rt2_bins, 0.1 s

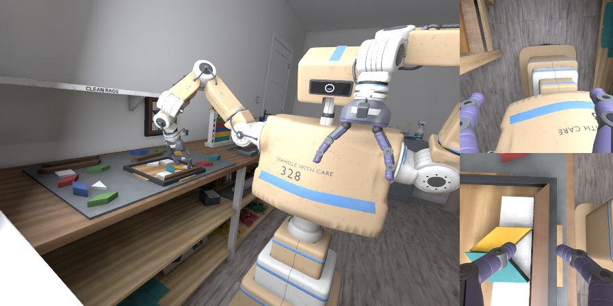R 121 -537 847, -47 -1 -88, -2 100 0, 49, tips 0 -33 146, 0 32 147. L 228 97 1032, 0 0 -100, -1 -100 0, 126, tips 0 75 146, 0 -74 147. Base. Camera 779 104 1145, -83 -51 -24, -54 83 11

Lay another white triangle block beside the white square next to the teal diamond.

0 116 116 129 128 125 129 155 128 128 128 128 128 128 128 128 128 128 128 128 0 128 128 128 128 128 128 128 128 128
